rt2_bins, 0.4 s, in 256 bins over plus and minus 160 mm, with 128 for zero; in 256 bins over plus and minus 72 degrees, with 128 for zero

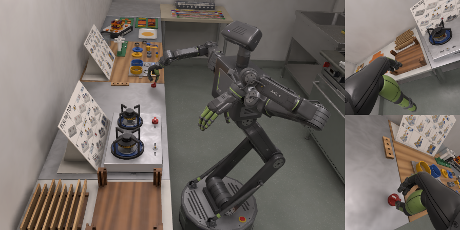R 311 -596 51, -1 0 -100, 63 -77 0, 21, tips 15 29 124, 24 64 126, 6 64 125, -10 40 66, -22 39 59. L 331 374 354, 0 0 -100, -100 0 0, 96, tips 15 12 123, 21 -106 124, 4 -106 125, -13 -107 122, -28 -104 102. Base. Camera 841 1293 1060, -28 -79 -55, -95 31 5

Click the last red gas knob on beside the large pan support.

0 129 129 127 128 128 128 199 128 128 128 128 128 128 128 128 128 128 128 128 128 128 128 128 128 128 128 128 128 0 128 128 128 128 128 128 128 128 128 128 128 128 128 128 128 128 128 128
